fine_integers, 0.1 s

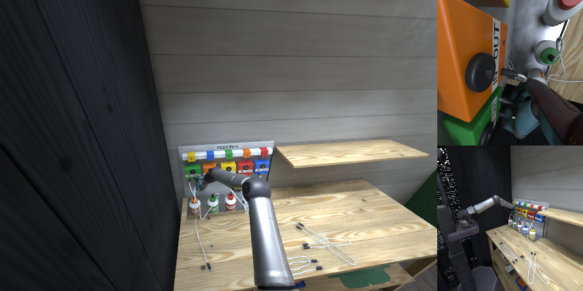R 812 204 240, 54 82 -21, 0 -25 -97, 8, tips 18 31 106, 17 66 109, 7 43 77, -10 40 66, -22 39 60. Base. Camera 34 142 925, 87 -11 -47, -13 -99 0
81216,20446,23992,-17625,4019,-5175,832,1768,3122,10629,1726,6566,10860,662,4343,7663,-1008,4045,6577,-2154,3879,5966,0,0,0

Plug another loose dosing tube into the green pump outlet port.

80699,20152,23820,-17629,3999,-5153,0,1867,4140,10122,1930,5443,10252,658,4363,7398,-1009,4051,6262,-2056,3879,5666,-7,3,1
